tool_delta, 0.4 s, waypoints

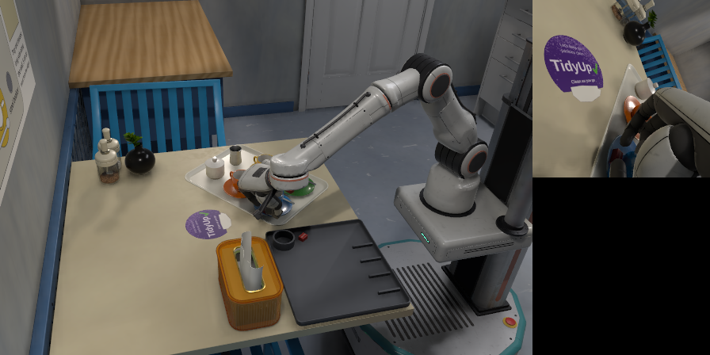R 20 882 1124, 23 92 33, -73 -6 68, 11, tips 24 44 155, 25 90 157, 9 63 98, -14 57 86, -31 55 78. Base. Camera 1655, 2 57 82, 100 -3 0

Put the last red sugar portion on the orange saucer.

R489459473496514499499t500501500i500499500m500499507r500500506l500500506 B500500500
